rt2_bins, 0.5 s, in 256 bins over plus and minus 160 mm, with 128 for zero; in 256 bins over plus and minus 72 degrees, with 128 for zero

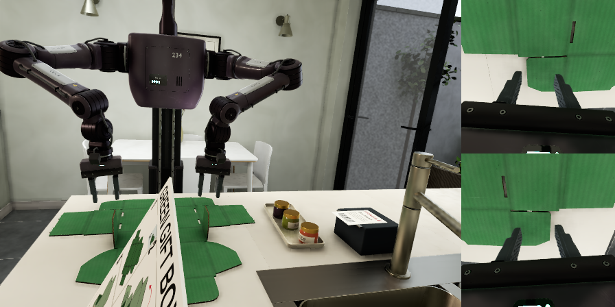R 409 -174 34, -1 8 -100, 15 -99 -9, 51. L 388 145 35, 0 -9 -100, -2 -100 9, 50. Base. Camera 1302 9 388, -95 21 -22, 20 98 7

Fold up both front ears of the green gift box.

0 127 136 112 128 128 128 138 128 121 111 128 128 128 140 128 128 128
